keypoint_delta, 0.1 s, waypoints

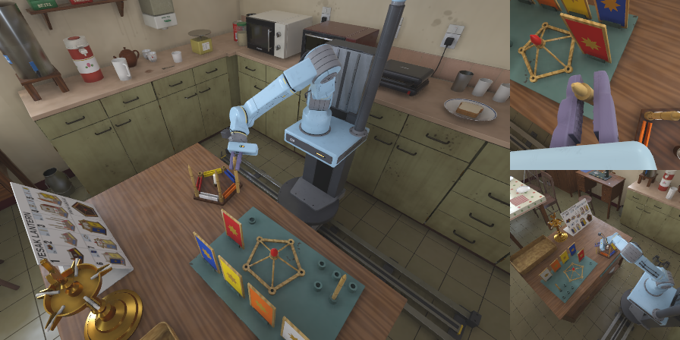R -97 581 639, -16 52 -84, -98 0 19, 11. Base. Camera 843, -2 69 73, 100 3 0

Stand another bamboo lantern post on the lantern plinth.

R478495541474501504496501502
